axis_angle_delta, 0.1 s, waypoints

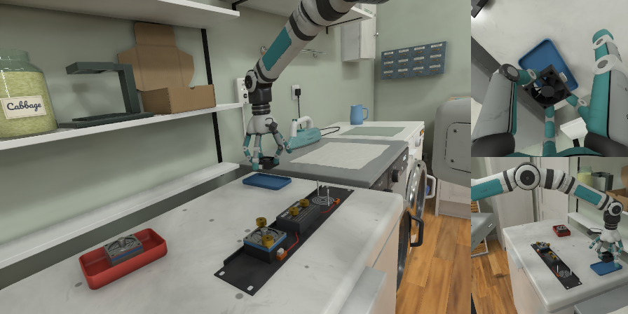R 762 154 86, 0 0 -100, 84 54 0, 62, tips 0 -39 146, 98 -32 140, 22 32 146, -22 32 146, -102 -33 138. Base. Camera -27 470 313, 94 -25 -24, -29 -95 -11

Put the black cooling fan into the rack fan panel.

position: -2.6 -0.8 1.3; rotation: -0.01 0.01 1.00 10.5; gripper: 4.7; thumb: 0.0 1.7 -0.6; index: -0.6 0.2 0.3; middle: -0.6 -1.2 -0.4; ring: 0.6 -1.3 -0.4; little: 0.6 0.2 0.4
base: 0.0 0.0 0.0
